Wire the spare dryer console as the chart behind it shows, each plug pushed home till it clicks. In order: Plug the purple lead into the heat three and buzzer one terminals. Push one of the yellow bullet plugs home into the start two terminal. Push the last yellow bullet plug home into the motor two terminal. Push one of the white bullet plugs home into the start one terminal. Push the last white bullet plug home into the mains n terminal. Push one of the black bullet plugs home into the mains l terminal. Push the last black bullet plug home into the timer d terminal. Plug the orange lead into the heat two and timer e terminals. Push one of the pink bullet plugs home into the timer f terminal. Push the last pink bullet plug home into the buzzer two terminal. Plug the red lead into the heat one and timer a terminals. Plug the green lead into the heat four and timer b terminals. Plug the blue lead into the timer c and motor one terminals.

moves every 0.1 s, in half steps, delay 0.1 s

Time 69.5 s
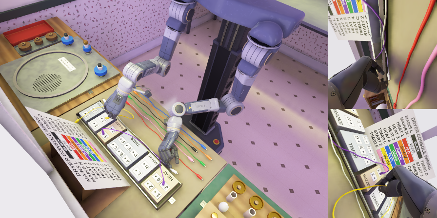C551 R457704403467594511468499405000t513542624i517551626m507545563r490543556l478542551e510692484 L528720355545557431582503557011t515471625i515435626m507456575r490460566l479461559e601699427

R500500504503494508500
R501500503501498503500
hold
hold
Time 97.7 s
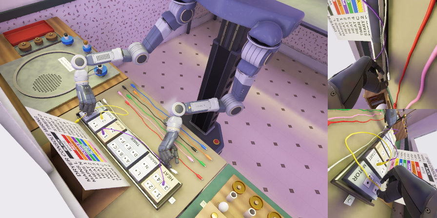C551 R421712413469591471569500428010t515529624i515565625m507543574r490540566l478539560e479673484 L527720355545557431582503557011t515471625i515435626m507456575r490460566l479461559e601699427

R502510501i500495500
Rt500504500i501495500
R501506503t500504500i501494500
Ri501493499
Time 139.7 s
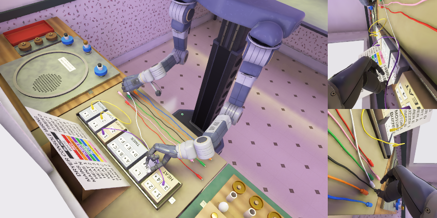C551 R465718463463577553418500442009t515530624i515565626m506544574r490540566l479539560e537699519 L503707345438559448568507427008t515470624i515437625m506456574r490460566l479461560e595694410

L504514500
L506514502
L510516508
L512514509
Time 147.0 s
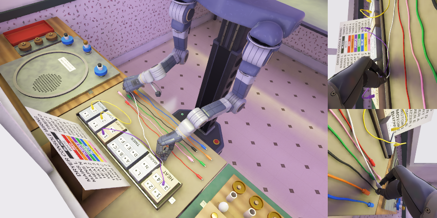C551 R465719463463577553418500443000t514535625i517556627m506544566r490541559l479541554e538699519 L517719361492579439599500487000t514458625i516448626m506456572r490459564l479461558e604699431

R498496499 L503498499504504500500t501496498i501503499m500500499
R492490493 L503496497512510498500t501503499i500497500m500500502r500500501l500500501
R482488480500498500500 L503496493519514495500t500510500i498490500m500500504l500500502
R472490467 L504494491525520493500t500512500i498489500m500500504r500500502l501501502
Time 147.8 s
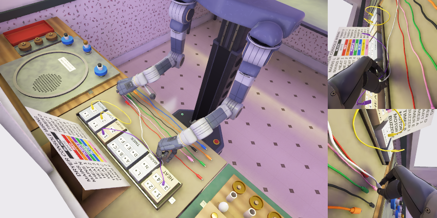C551 R457718455462577551419500441000t514535625i517556627m506544566r490541559l479541554e531699511 L518718359487591460595500469009t515470624i515436626m506456574r490460566l478461559e598698420

R477508476 L502496494516514493500
R471512469498496499500 L501498492518514492500
R476518473 L500502494516512493500
R485522483498496499500i501490497m500500501 L501510498510508497500
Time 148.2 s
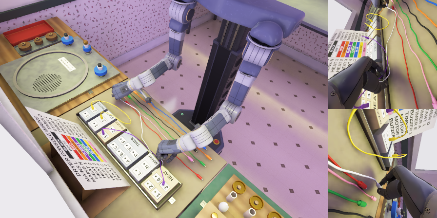C551 R452720448462577550421500439000t514535625i517556627m506544566r490541559l479541554e527699506 L518718358488596474591500459009t515470624i515436626m506456574r490460566l479461560e594695412

R494520493t500505499i500495499 L502516501
R498514499t500499500i500501500m500500499 L502520501501500498500
R502508501t500498500i500501500m500500499 L502522501
Rt500497500i500503500 L500518500i500501500
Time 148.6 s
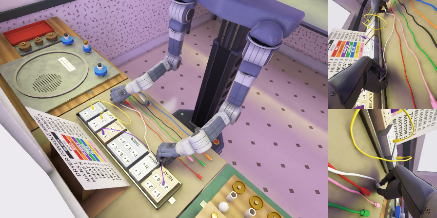C551 R450724447461578550421500438002t514533625i516555627m506544566r490541559l479541554e526699505 L518722358489597477590500457009t515470624i515437626m506456574r490460566l479461560e593694410

Rt501497499i500505500 L500514500t500496500i501506500
Rt501494499i499513499m500500503r500500502l500500502
R501498503i498513498m500500505l500498503 L501502503i500506500
R501496503t501499500i499508498m500500506 Lt500496501i500506500
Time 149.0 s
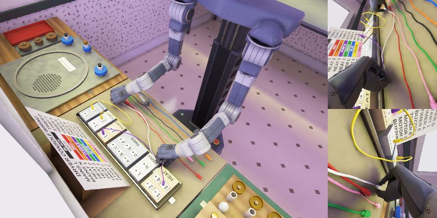C551 R450724446461578549422500438009t514528625i516560627m506544567r491541560l479541554e526699505 L518724358489597477590500457003t515467624i516441626m506456574r490460566l479461560e593694411

R505498498504498506500t500503500i499501499m500500505r500500502l500499504 L499500502i501506500
R510500491510496513500m500500502l500500502 L499500502t500496500i501507499
R516504487515494517500t500503500m500500502r499500502 L499500502t500494499i501508498
R519506486520494521500r499500502l501500501 Lt500493499i501507498
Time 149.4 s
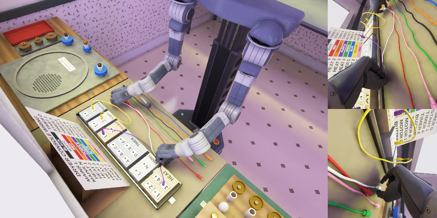C551 R451724445455573553423499436010t515529625i515564625m506544573r491541562l478539558e526699505 L518724358489597477590500457000t515464625i516446626m506456574r490460566l479461560e593694411

R520506487520494521500i500499500 L502498501
R515502489515496517500r500500502 L502496501t501494500i501502500
R509502493509498510500r500500502l500500501 L502488501i501503499
L502480501t501492497i501508497m500500499r500500499l500500499
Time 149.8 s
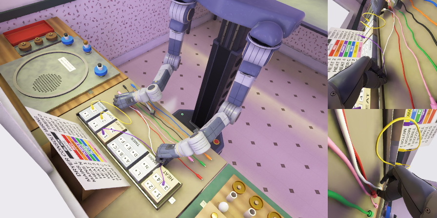C551 R454725443444558559426497433008t515530625i515564625m506544574r490541564l479539559e526699505 L518724358489597477590500457000t514461625i517448626m506456574r490460566l479461560e593694411

Rr500499501 L502474501t502488495i502512495m500500497r500500497l501500497
L504468501t502484494i502515494
L502474501m500500497r500500497e503496488
L502488501m500500497r500500497l501500497
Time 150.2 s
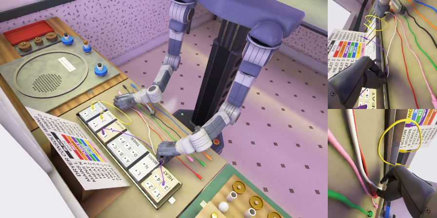C551 R455725442444558559426497433008t515530625i515564625m506544574r490540566l478539560e526699504 L518718358489597477590500457000t513461625i518454624m506456572r490460563l479461557e593694409

Li502509496m500500497
Lm500500497r500500497
Lt503495499i498495501m500500497r500500497l500499498
Lt502493498i497501499m500500499r499499500l499499500
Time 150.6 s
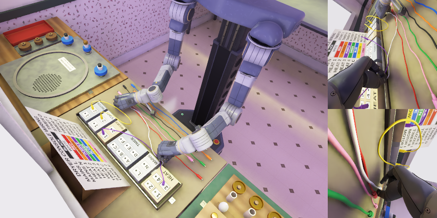C551 R455725442444558559426497433008t515530625i515564625m506544574r490540566l478539560e526699504 L518717358489597477590500457000t513459625i521452625m506456568r491460560l480461554e593693408

Lt503485495i499510496m500500499r499499499l500499500
Lt502490497i500508497m500500497r499499498l500499499
Lt502493498i500505498m500500498r500499498
R503498503499494502500 Lt503495499i500504499m499500500r500499500l500499500
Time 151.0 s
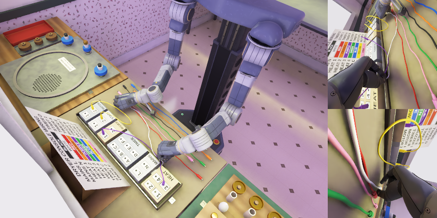C551 R455725442444558559426497433008t515530625i515564625m506544574r490540566l478539560e526699504 L518717358489597477590500457000t512458624i518449625m507456565r490459559l479460553e593693408

R504498506499484502500 Lt503495498m500500502l500500501
R504500506500476500500 Li501504499m500500502r500500502
R503502508500470500500 Lm500500502l501501501
R505500509500466500500 Ll501501501
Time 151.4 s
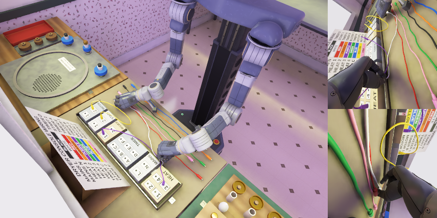C551 R455725443436557551436496423008t515530625i515564625m506544574r490540566l478539560e529699509 L518717358489597477590500457000t513459624i517449626m506456567r490459560l478459554e593693408

R505500509500468500500t500502500 Lm500500501
R504502506500478500500t500506500i500496500
R501504503500490500500 Li501503499
R499504502t501506500i501495500 Lt502495498
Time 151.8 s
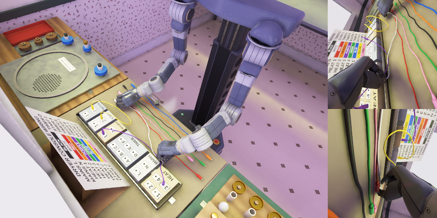C551 R455725444427557537452497412004t514533625i515562625m506544574r490540566l478539560e537699518 L518717358489597477590500457000t513459624i517449626m506456568r490459560l479460554e593693408

R499506502t501506499i500495500
R501508503t502506499i501495500
Rt502506500i501494500 Lt502496499
Rt501504500i501493499
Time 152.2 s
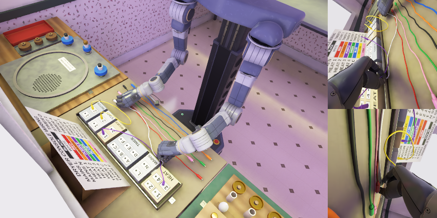C551 R455725443426557537453496412000t514539624i516559626m506544574r490540566l478539560e537699519 L518717358489597477590500457000t513459624i518449626m506456568r490459560l479460554e593693408

Rt501501499i501495498
Rt501505498i501492497m500500499r500501499l500500499 Lt502496498
R500504504t502509496i502487495m500500497r500500497l501500497 Li500502499
R500500504t502511496i502486495
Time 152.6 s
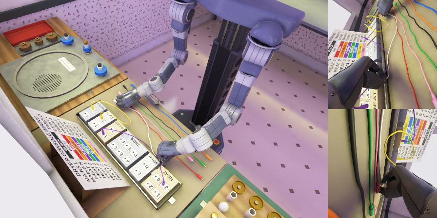C551 R455725443426557537453496412000t514540624i516558626m506544573r490540565l478539559e537699519 L518717358489597477590500457000t513459624i518449626m506456568r490459560l479460554e593693408

R503492503m500500497r500500497l501501497
R506484502m500500497r500500497l501501497
R507476499t501507498i501491497m500500497
R504478500t501504499i501494498m500500497r500500497l500500498
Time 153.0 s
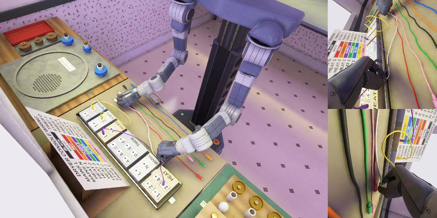C551 R456723443427557537453497412000t515540624i516556626m506544570r490540561l479540555e537699519 L518717358489597477590500457000t513459623i518449625m506456568r490459560l479460554e593693408

Rm500500497r500501498l500501498
hold
Rr500502499
hold
R502504501
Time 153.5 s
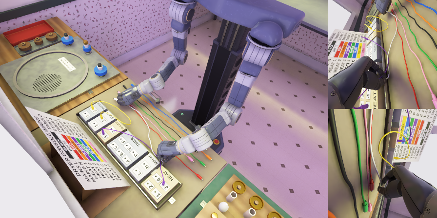C551 R456721443427557537453497412000t515539624i516556625m506544566r490541559l479541553e537699518 L518717358489597477590500457000t513459623i518449625m506456568r490459560l479460554e593693408

R502512501503500499500
R502514501
R500514500503500499500m500500501r500500501l500500501
R500512500505500498500t501504499i501495499
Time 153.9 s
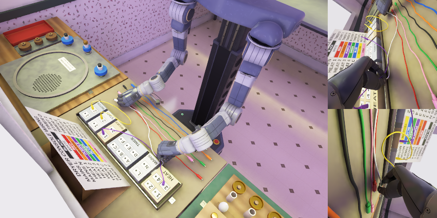C551 R456724443427557538453498412000t515539624i516556625m506544566r490542559l479541553e536699518 L518717358489597477590500457000t513459623i518449625m506456568r490459560l479460554e593693408

R501506503505500498500t500499499i500500499m500500502r500500502l500500502
R501502503505500498500t500495500i499504500m500501504l501498505
R502500501506500496500t500494500i499505500m500501504r500497504
R500500500509500495500t500494500i499505500m500501504r500498504l500499504
